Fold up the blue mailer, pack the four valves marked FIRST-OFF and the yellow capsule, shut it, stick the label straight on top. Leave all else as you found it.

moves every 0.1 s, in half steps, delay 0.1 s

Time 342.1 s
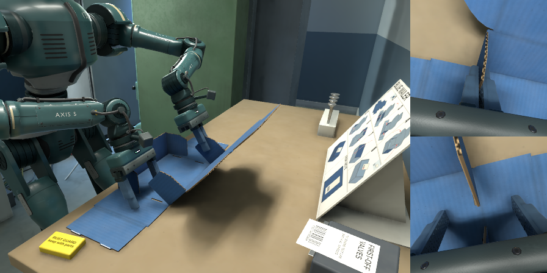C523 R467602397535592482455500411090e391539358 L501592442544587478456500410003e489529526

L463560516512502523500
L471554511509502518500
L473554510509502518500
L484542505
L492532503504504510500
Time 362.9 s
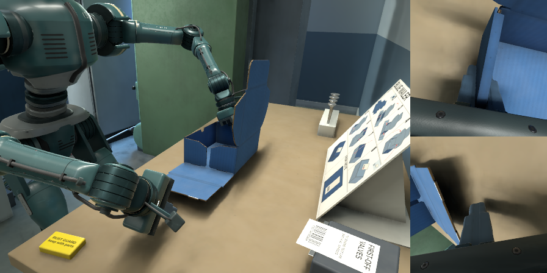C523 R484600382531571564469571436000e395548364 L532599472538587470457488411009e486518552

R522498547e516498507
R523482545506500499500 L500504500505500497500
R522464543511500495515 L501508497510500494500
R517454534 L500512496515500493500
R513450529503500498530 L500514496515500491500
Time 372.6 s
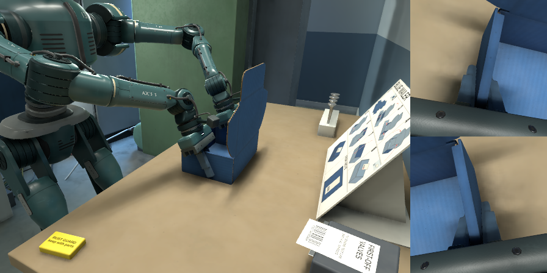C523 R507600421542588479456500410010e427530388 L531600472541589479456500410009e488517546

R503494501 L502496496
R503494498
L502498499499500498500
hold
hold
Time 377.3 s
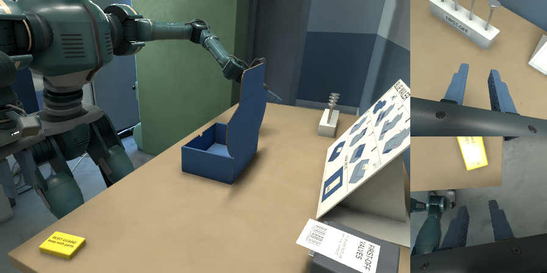C523 R416577365501600500469500405030e340513363 L573572513585553502503500400029e493513573

B512537483
B512538483
B512537482
B512537482
B511536483
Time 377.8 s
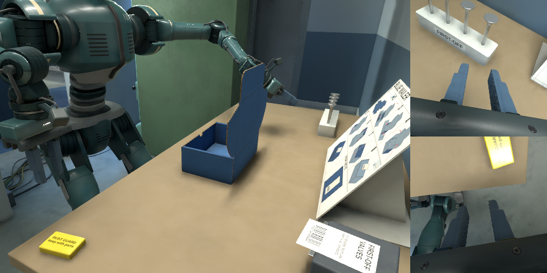C523 R423576376501600500463500407030e347513379 L589572514585553497496500400029e513513579

B510533485
B509529486
B508526487
B507522489
B505517492
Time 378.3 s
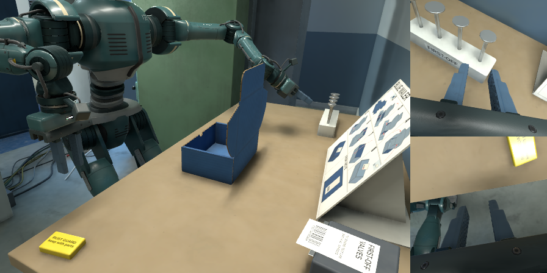C523 R430577386501600500458500409030e354513393 L602572515584553492491500400029e530513584

B503512495
B502507497
hold
hold
hold
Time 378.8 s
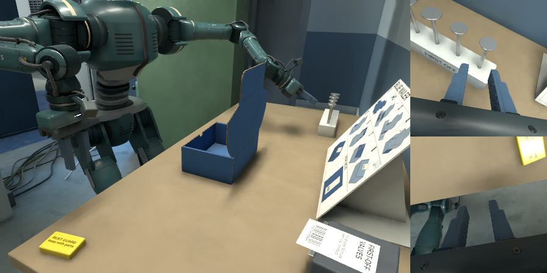C523 R432576388501600500457500410030e357513398 L606572515584553491489500401029e536513585

hold
hold
L516514495
L534526491
L542534488
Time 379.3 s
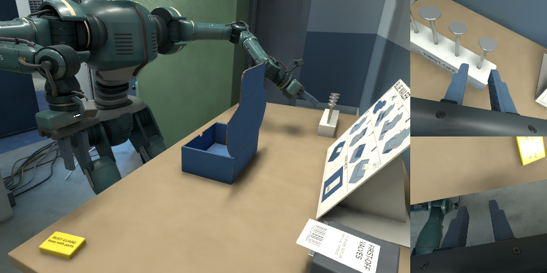C523 R431576388501600500457500410030e357513398 L608574514584553491489500401029e536513584

L542532488
L541530491
L542528492
L543528494
L542526495500502500500
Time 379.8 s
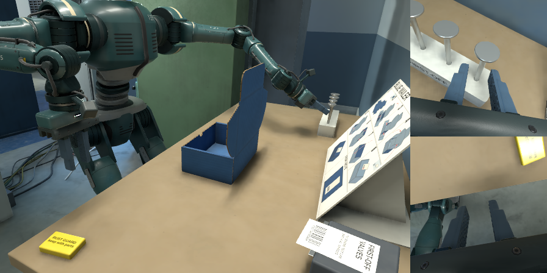C523 R431576388501600500457500410030e357513398 L620582512584553491490500401029e539517575

L527516498
hold
hold
L498498501500500500470
hold
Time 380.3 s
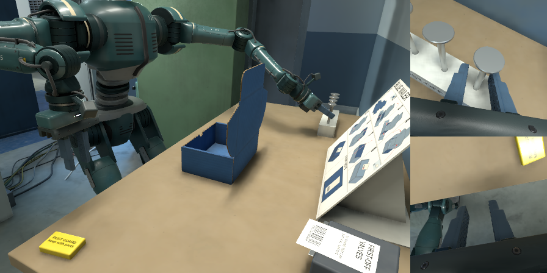C523 R431577388501600500457500410030e357513398 L624585511584553490489500401029e540520571

L500500500
hold
hold
hold
hold
hold
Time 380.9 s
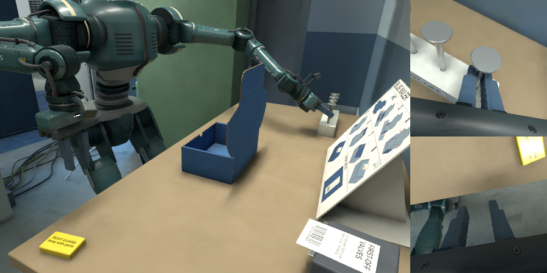C523 R431577388501600500457500410030e357513398 L624585511584554490488499401008e540520571

L502480503e501482502
L502460503
L500446504502498499500
L495446503
L472438496
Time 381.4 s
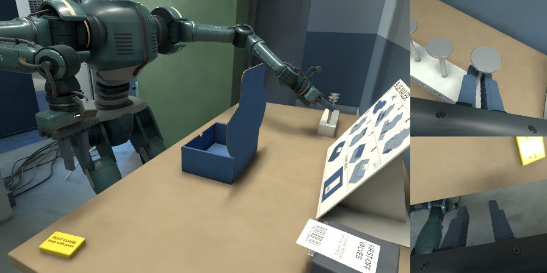C523 R431577388501600500457500410030e357513398 L624577511584553490489499401008e540516572

L438436487501500502500
Re499500498 L399456473502504511500e491468531
L376486467505506520500e494476520
L363502465508508528500e496480512
L358504465507510531500e498482504
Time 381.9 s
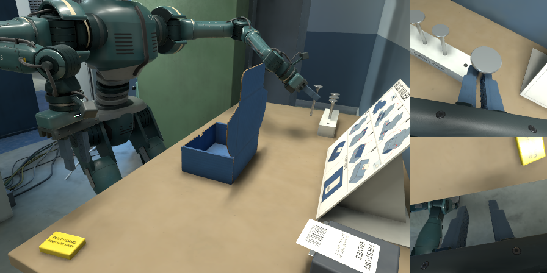C523 R431576388501600500457500410030e357513398 L602567506579561490486502401008e538509580

L357504464508510532500e501482490
L357504464509510534500e504486483
L357502464509510534500e506484472
L355502463509510534500e509484461
L358502454509510534500e511482446
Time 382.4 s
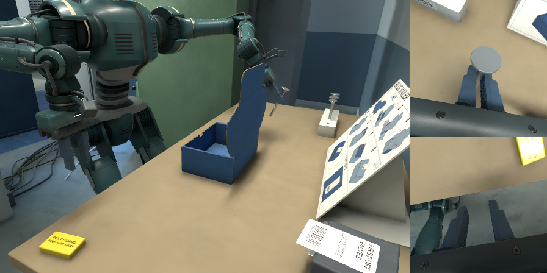C523 R431576388501600500457500410030e357513398 L565568498557581489476504403008e538505578

L366502440509512534500e512484424
L384498419508512532500e511488404
L400496400508510532500e505492384
L414496384509510534500e497496374
L422494379508510532500e486502372
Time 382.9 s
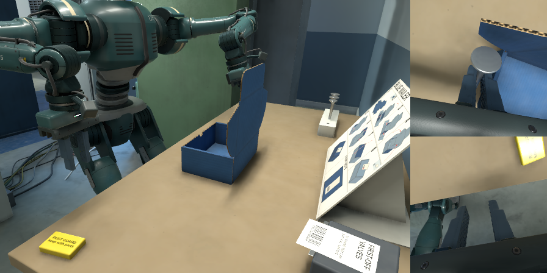C523 R431577388501600500457500410030e357513398 L535567479530595493466504406008e541501556

L427492378507510534500e477510375
L428492377506510532500e467514379
L431496378505510527500e456518379
L434504383505508520500e445520386
L446542402502504511500
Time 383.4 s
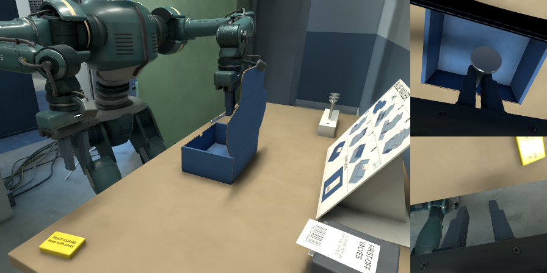C523 R431577388501600500457500410030e357513398 L516566447503600500457501410008e534504524

L465584428
L483618461
L496626486e482566483
L503600498e490550495
L507562500e493530493
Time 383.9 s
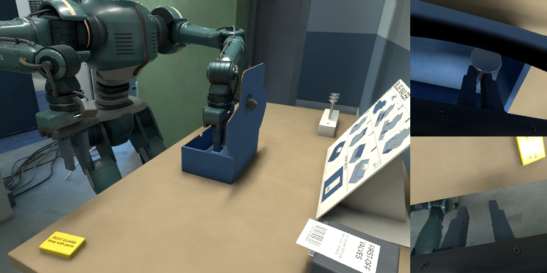C523 R432576388501600500457500410030e357513398 L509590434499600500456500410008e523518507

L511540498
L512536497
L511538495
L508538497
L504524500
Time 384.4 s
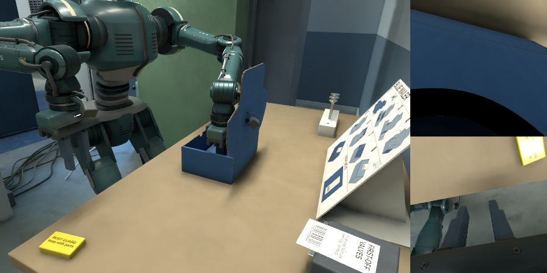C523 R431576388501600500457500410030e357514398 L511601433499600500456500410009e521524505

hold
hold
hold
L500504500502500499515
L500504500502500499514
hold
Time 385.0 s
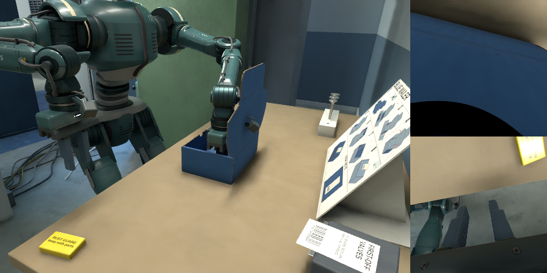C523 R431577388501600500457500410030e357514398 L512603433500600501456500410015e520526505

hold
L500470500
L499418498
L504378507498500501500e527428521
L512372528
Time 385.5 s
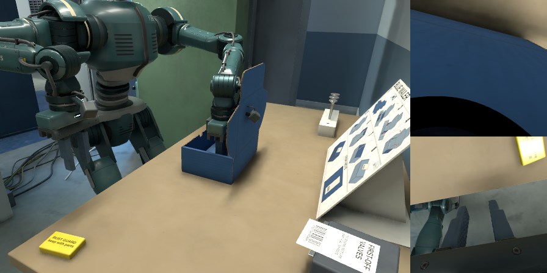C523 R431577388501600500457500410030e357514398 L512592433500600500456500410022e522522506

L526394557500500500508
L542432590
L554464613499498494500e560468611
L563480624496494482500e552466621
L564488625495490473500
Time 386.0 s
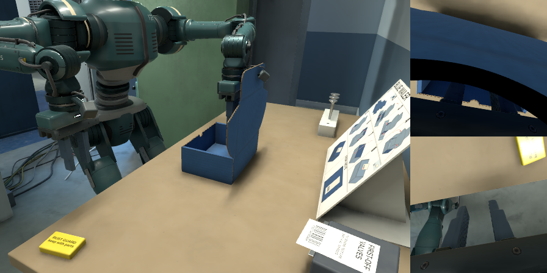C523 R432577388501600500457500410030e357513398 L521572453504600498457500410030e534508524

L565490624493490469500
L567492623493490469500
L570490621493488469500e506488628
L581494615492488468500e496496627
L593498605492490468500e487506616
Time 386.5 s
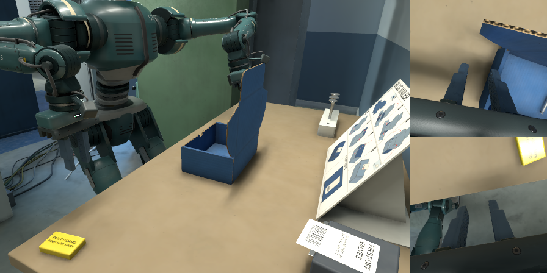C523 R431577388501600500457501410030e357513398 L539569485532595492466503406030e541503558

L609502592493490469500e481510606
L620504579494490468500
L626506570493488466500
L626508566492488468500
L626508566492490468500e481518552
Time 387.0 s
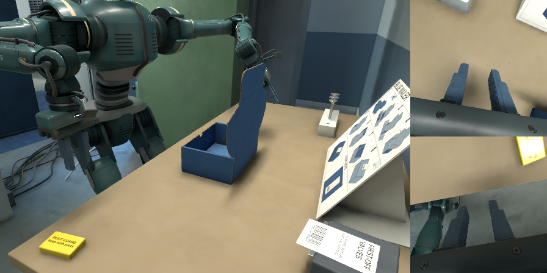C523 R431577388501600500457500410030e357513398 L569570506558581489477504403030e537506583

Re500498500 L628506566492490468500e483514541
L628506566492490468500e485514533
L624506564492490468500e491520520
L625512557493492469500e502516499
Re501500502 L622528537493494478500e514518473
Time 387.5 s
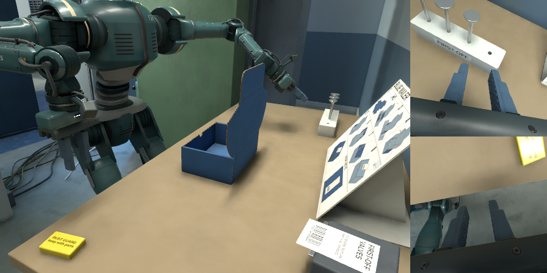C523 R431577388501600500457500410030e357513398 L602572523579560490487501401030e532511593

L596532518497496488500
L548518505
L511504498499500498500
hold
hold
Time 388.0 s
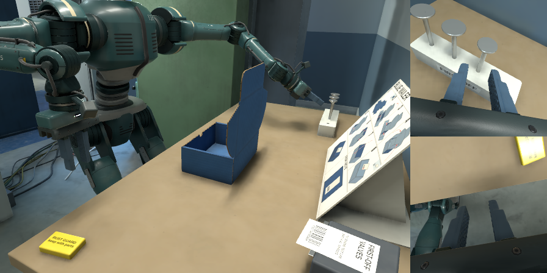C523 R431576388501600500457500410030e357513398 L618576527584553491489500401030e535514588

L519512500
L537520503
L543526501
L543526497
L543526497
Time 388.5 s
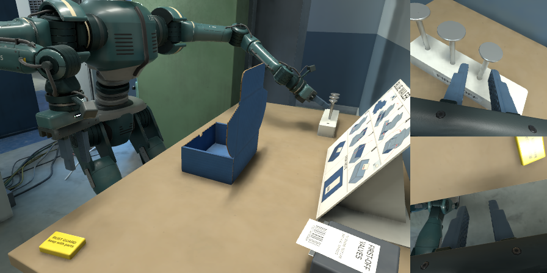C523 R432577388501600500457500410030e357513398 L625581527584553491489500401030e536516584

L540524496
L524516497
hold
hold
L500498500500500500470
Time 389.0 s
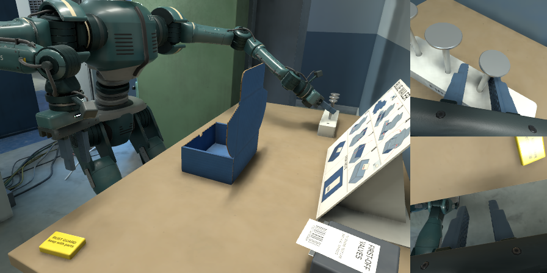C523 R431577388501600500457500410030e357513398 L632585526584553491489500401030e539519577

hold
hold
hold
hold
hold
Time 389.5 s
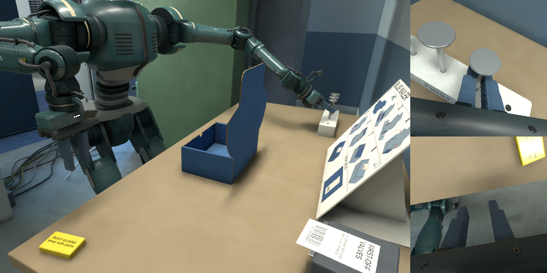C523 R431577388501600500457500410030e356513398 L632585524584554489488499401008e539519577

hold
L502500515503498498500
hold
hold
L502480515
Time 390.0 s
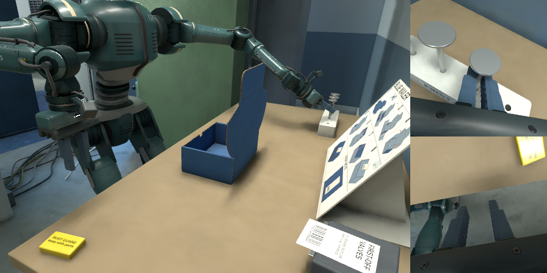C523 R431577388501600500457500410030e357513398 L632585524584553488488498401008e538519577

L502460515
L502446515e498470515
L498446513e496466517
L472442501
L439440486504498502500
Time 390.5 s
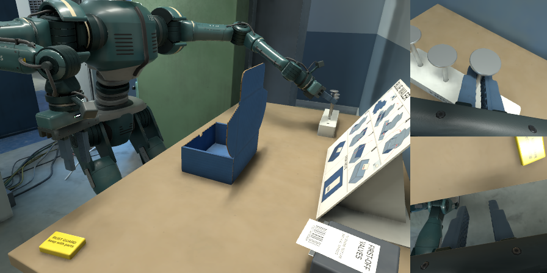C523 R432577388501600500457500410030e357513398 L631574526584553490489499401008e538514580

L402456460502502511500
L380484450505506520500
L366502447508508528500e495482510
L363504446508510532500e498480501
L363504446508510532500e503476489
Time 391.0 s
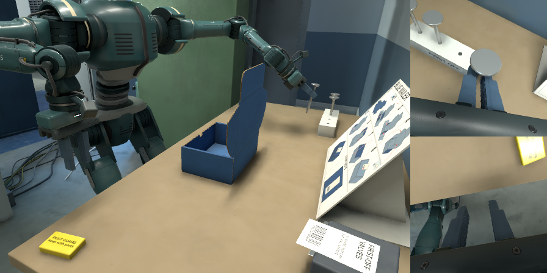C523 R432576388501600500457500410030e357513398 L603567515575565490484502401008e535508587

L363504446508510532500
L363504446509510534500
L361502447509512534500
L360502446508512532500e513478449
L361502443508510532500
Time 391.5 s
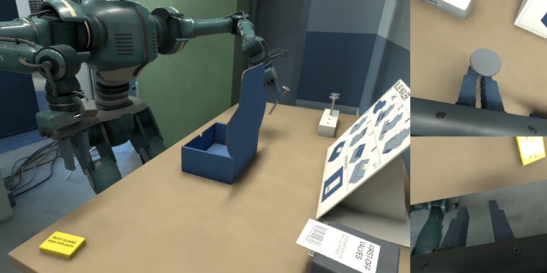C523 R432577388501600500457500410030e357514398 L567568502552585490474504404008e537504582

L368500431509510534500
L378498418509510534500
L394494401509512534500e509484382
L407492388508512532500
L421490380508510532500
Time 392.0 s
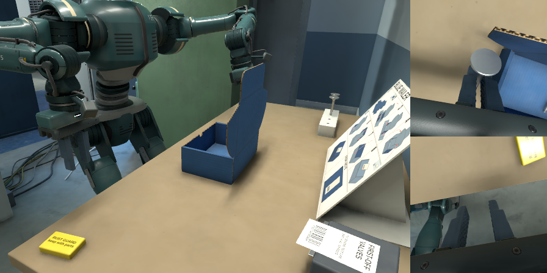C523 R431576388501600500457500410030e357513398 L536567482524597494464504407008e540499560

L425492379507510531500
L428494377507510526500e470512373
L433504381504508521500e461514381
L447540399
L461582425
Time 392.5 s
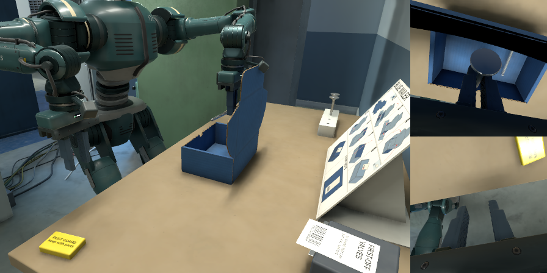C523 R431577388501600500457500410030e357514398 L517567451500600500456500410008e535501526

L482618459500500500500
L496626486
L504598500e493546493
L507562500
L511540498
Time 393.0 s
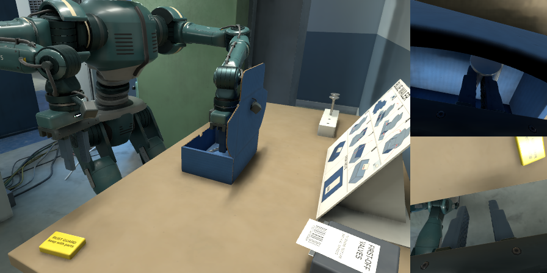C523 R432576388501600500457500410030e357513398 L514593443499600500456500410008e529517514

L512538497
L512538497
L509538499
L504524500
hold
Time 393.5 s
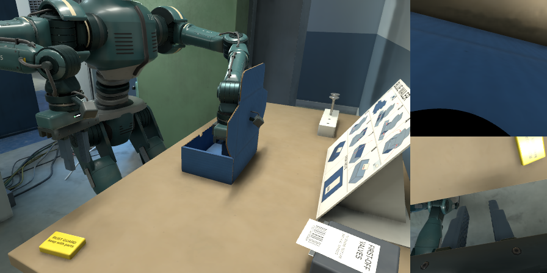C523 R431577388501600500457500410030e357513398 L516602442499600500456500410008e527522512

hold
hold
L500502500499500498515
L500502500499500498514
hold
hold
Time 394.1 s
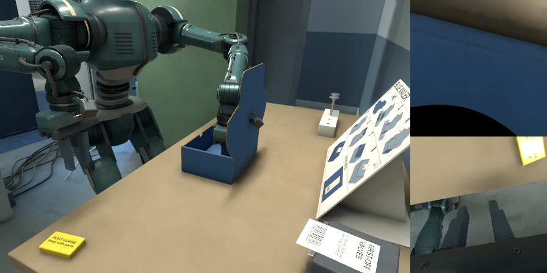C523 R431577388501600500457500410030e357513398 L516603442499600500456500410021e527523512

L500470500
L500416500
L505376508e522426520
L512368528
L525394560501500502508
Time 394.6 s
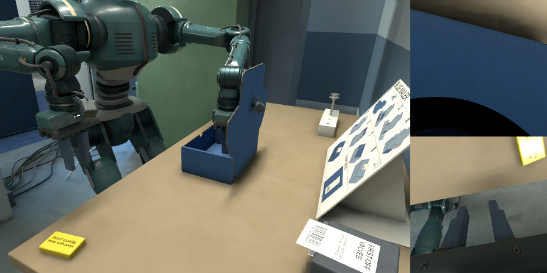C523 R431577388501600500457500410030e357513398 L516588443500600499456499410022e529514515

L541432592
L554464617499498494500e543468615
L561480625496494482500e534466627
L565486627494490471500
L567490628493488469500
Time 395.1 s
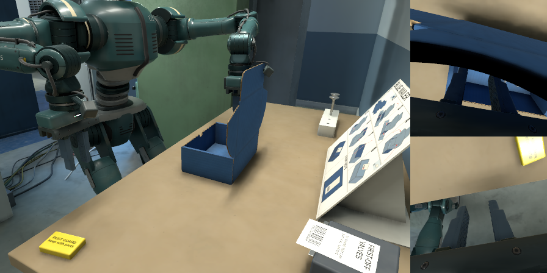C523 R432576388501600500457500410030e357513398 L528571466506600497458500409030e539502540

L576492622493488469500
L589494617493490469500e490500628
L599498603494490468500e484508614
L610502594493490466500e477512604
L617506585492488468500
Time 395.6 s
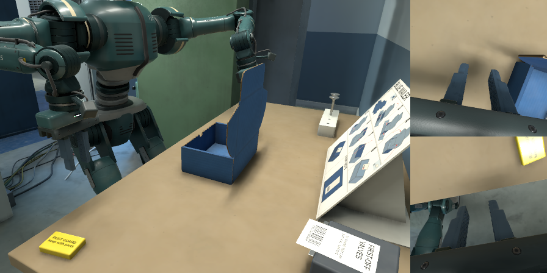C523 R431576388501600500457501410030e357513398 L549569496534593491467503406030e539501574

L622506579492488468500
L621508578492490468500
L622508579493490466500
L623506581493490466500e474516549
L622504579492490468500e480514536
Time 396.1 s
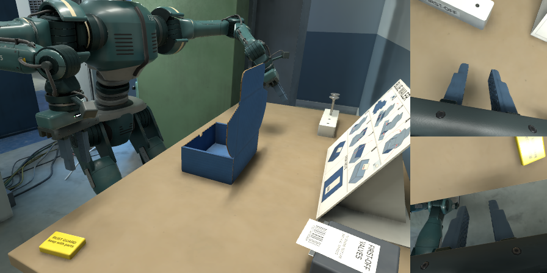C523 R431577388501600500457500410030e357513398 L580570517561579489478504403030e532508594

L620502576492490468500e485514526
L620504579492490468500e492516514
L619514567492492472500e504514495
L622530549493494478500
L595530524496496486500
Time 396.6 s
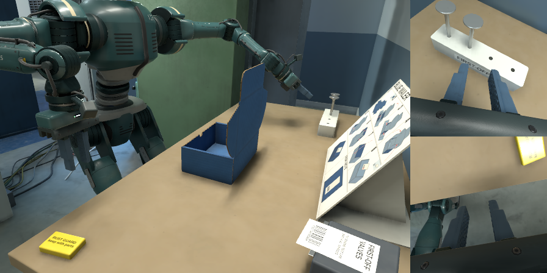C523 R431577388501600500457500410030e357513398 L612572537581558490487501401030e529511599

L549518507
hold
hold
hold
hold
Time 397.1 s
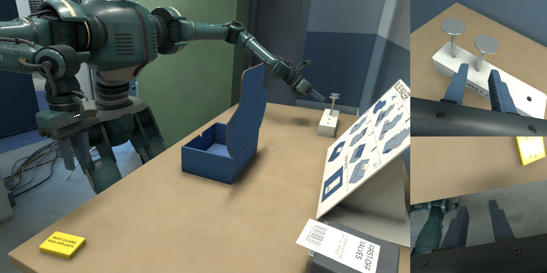C523 R431577388501600500457500410030e357514398 L625576540584553491489500401030e532513594

hold
L501498497
hold
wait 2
L517512497
L532522494
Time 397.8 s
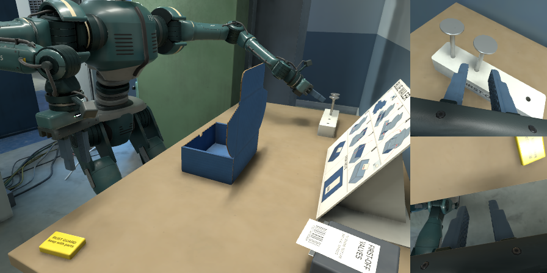C523 R431577388501600500457500410030e357514398 L625576539584553491489500401030e532513593

L540528492
L541526494
L540524496
L537524496
L524514497
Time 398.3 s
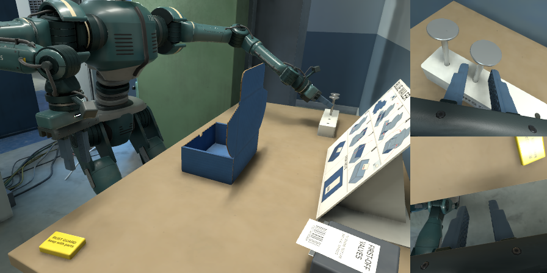C523 R431577388501600500457500410030e357514398 L635583538584553491489500401030e537517584

hold
hold
L498500501500500500470
hold
hold
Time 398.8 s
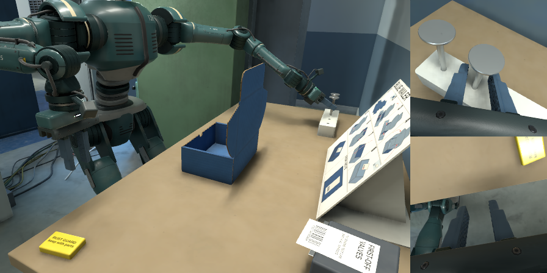C523 R431577388501600500457500410030e357514398 L638585537584553491489500401025e538518580

hold
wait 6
L499500503
hold
hold
L499480503
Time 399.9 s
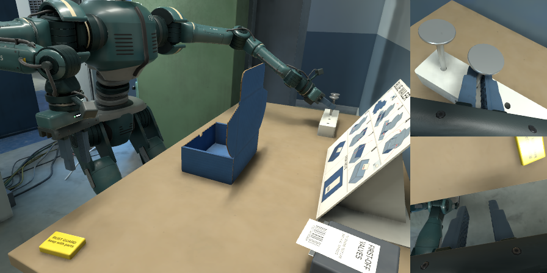C523 R431577388501600500457500410030e357514398 L638585537584553490489499401008e538519581

L499460503
L499448503e498468513
L496446500
L471440487
L440438471501500502500
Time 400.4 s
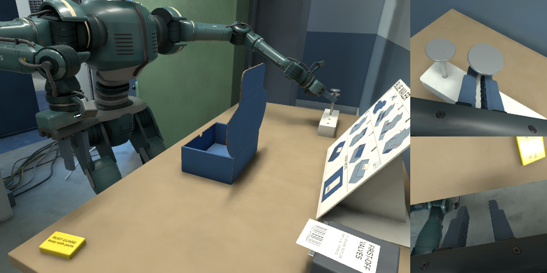C523 R432577388501600500457500410030e357513398 L637575537584553490489499401008e537513583

L407456449504504510500
L385484440505506520500e487476525
L372500434508508528500e493476511
L369504433507510531500e496480505
L369506433508512532500e501482494
